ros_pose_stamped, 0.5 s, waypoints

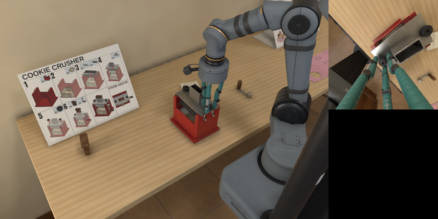R 400 11 163, 1 0 -100, 100 10 1, 32. Base. Camera -187 591 872, 62 -40 -67, -55 -83 -1
pose: {position: {x: 0.3996, y: 0.0107, z: 0.1628}, orientation: {x: 0.671, y: 0.741, z: 0.001, w: 0.004}}
gripper: {position: 0.0322}
base: {forward: 0.0000, left: 0.0000, turn_left: 0.000}

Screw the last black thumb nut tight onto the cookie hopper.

pose: {position: {x: 0.3989, y: 0.0114, z: 0.1639}, orientation: {x: 0.210, y: 0.978, z: -0.002, w: 0.006}}
base: {forward: 0.0000, left: -0.0002, turn_left: 0.000}
